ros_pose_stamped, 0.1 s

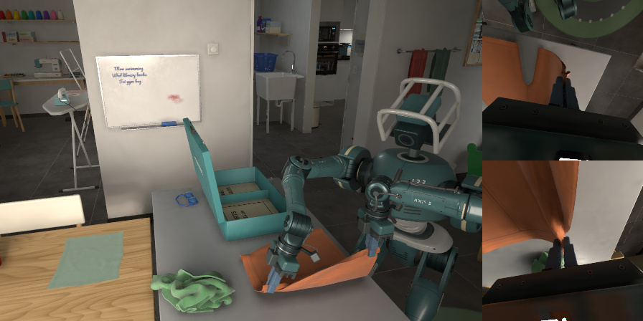R 649 -111 851, 31 -17 -94, 50 87 1, 7. L 387 50 924, 0 0 -100, 50 87 0, 3. Base. Camera 1260 405 1550, -65 -67 -36, -72 69 0
right_pose: {position: {x: 0.6495, y: -0.1108, z: 0.8508}, orientation: {x: 0.254, y: 0.951, z: -0.042, w: 0.173}}
right_gripper: {position: 0.0068}
left_pose: {position: {x: 0.3874, y: 0.0503, z: 0.9245}, orientation: {x: -0.257, y: -0.967, z: -0.001, w: 0.001}}
left_gripper: {position: 0.0033}
base: {forward: 0.0000, left: 0.0000, turn_left: 0.000}

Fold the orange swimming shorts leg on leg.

right_pose: {position: {x: 0.6496, y: -0.1113, z: 0.8506}, orientation: {x: 0.254, y: 0.951, z: -0.041, w: 0.174}}
right_gripper: {position: 0.0077}
left_pose: {position: {x: 0.3873, y: 0.0502, z: 0.9245}, orientation: {x: -0.257, y: -0.966, z: -0.001, w: 0.001}}
left_gripper: {position: 0.0011}
base: {forward: -0.0051, left: -0.0091, turn_left: 0.000}
